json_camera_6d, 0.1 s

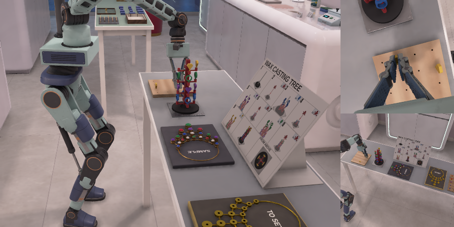R 36 -131 1683, 2 99 17, -99 4 -16, 7. Base. Camera 658, 3 -90 -43
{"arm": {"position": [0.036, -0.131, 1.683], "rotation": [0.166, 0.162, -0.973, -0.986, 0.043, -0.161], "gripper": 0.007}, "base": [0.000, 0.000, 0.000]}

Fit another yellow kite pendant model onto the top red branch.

{"arm": {"position": [0.035, -0.157, 1.664], "rotation": [0.166, 0.161, -0.973, -0.986, 0.044, -0.161], "gripper": 0.004}, "base": [0.000, 0.000, 0.000]}
